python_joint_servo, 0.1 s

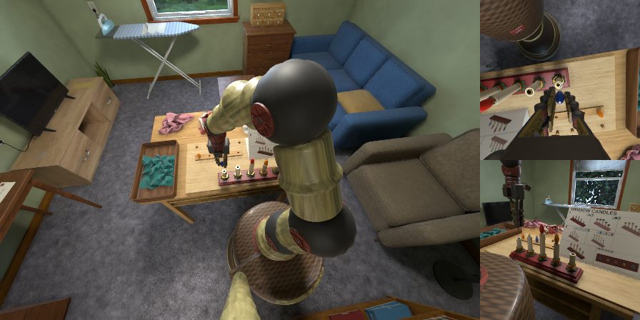R joints -7 -4 34 111 0 38 -148, 454 54 203, 1 0 -100, 43 90 0, 19. Torso joints 249. Camera 36 161 925, 46 -24 -85, -45 -89 0
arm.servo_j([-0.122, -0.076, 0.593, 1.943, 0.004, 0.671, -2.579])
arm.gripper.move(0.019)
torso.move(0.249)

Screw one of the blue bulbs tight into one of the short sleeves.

arm.servo_j([-0.121, -0.084, 0.603, 1.960, 0.005, 0.655, -2.843])
arm.gripper.move(0.010)
